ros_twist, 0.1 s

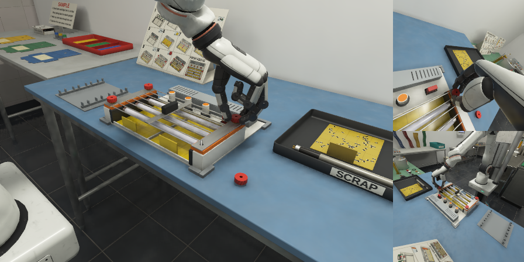R 594 -165 81, -1 1 -100, 62 -78 -1, 17, tips 21 47 176, 34 86 178, 9 84 178, -14 61 79, -31 60 72. Base. Camera 77 -471 380, 66 55 -50, 65 -76 1

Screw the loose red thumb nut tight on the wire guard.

twist: {linear: {x: 0.003, y: -0.004, z: -0.001}, angular: {x: -0.03, y: 0.04, z: -1.65}}
gripper: {position: 0.002}
thumb: {thumb_x: 0.000, thumb_y: 0.000, thumb_z: 0.000}
index: {index_x: 0.000, index_y: 0.000, index_z: 0.000}
middle: {middle_x: 0.000, middle_y: 0.000, middle_z: 0.000}
ring: {ring_x: 0.000, ring_y: 0.000, ring_z: 0.000}
little: {little_x: 0.000, little_y: 0.000, little_z: 0.000}
cmd_vel: {linear: {x: 0.000, y: 0.000}, angular: {z: 0.00}}
